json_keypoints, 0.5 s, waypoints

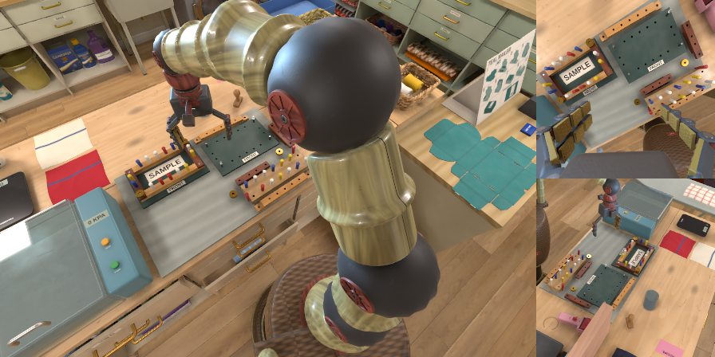R 546 253 253, 0 0 -100, -7 -100 0, 127. Camera 41 179 839, 49 -12 -86, -22 -97 0
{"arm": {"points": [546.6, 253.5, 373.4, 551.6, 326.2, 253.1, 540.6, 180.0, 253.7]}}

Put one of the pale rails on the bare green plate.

{"arm": {"points": [642.5, 267.1, 311.1, 664.2, 301.2, 191.0, 620.3, 232.7, 191.2]}}
